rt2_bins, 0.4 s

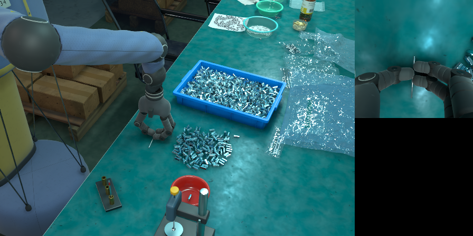R 720 -62 2, -1 0 -100, 99 12 -1, 0, tips 0 -11 159, 15 8 160, -15 8 160. Camera 1170 -1036 978, -27 72 -64, 93 37 2

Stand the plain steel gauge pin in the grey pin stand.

0 128 128 134 128 128 128 255 128 130 127 128 126 127 128 126 127
